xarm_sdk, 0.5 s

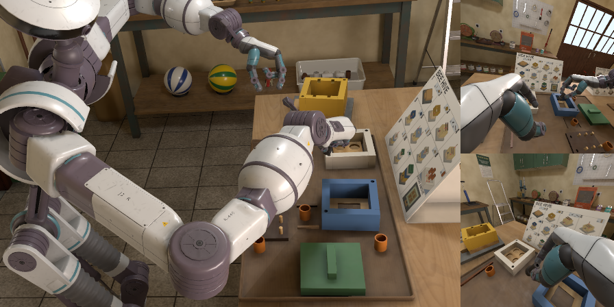R 756 3 185, -7 50 -86, 96 26 8, 3, tips 21 43 153, 24 75 154, 9 56 78. L 612 235 272, -1 -69 -72, -100 1 0, 25, tips 21 -27 153, 22 -89 155, 9 -54 93. Base. Camera 516 -1236 1054, -3 82 -57, 99 -4 -10
right.set_servo_cartesian([756.3, 3.1, 184.9, 174.8, -30.2, 107.7])
right.set_gripper_position(21)
right.move_thumb(21.5, 42.5, 152.8)
right.move_index(23.7, 75.3, 154.4)
right.move_middle(8.8, 56.3, 78.2)
left.set_servo_cartesian([612.3, 235.2, 272.1, -179.8, -44.0, -90.7])
left.set_gripper_position(176)
left.move_thumb(21.4, -26.6, 153.1)
left.move_index(22.1, -88.9, 154.9)
left.move_middle(8.7, -54.5, 93.1)
base.move(0.0, 0.0, 0.0)

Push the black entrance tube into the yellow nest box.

right.set_servo_cartesian([712.7, -21.2, 228.7, 176.1, -49.5, 98.5])
right.set_gripper_position(0)
right.move_thumb(22.2, 50.3, 151.0)
right.move_index(24.7, 66.9, 151.8)
right.move_middle(8.8, 56.3, 78.1)
left.set_servo_cartesian([640.8, 114.4, 262.9, -179.8, -55.2, -90.6])
left.move_thumb(21.6, -27.1, 152.7)
left.move_index(22.0, -89.2, 154.9)
left.move_middle(8.6, -54.5, 93.2)
base.move(-0.1, 0.1, 0.0)
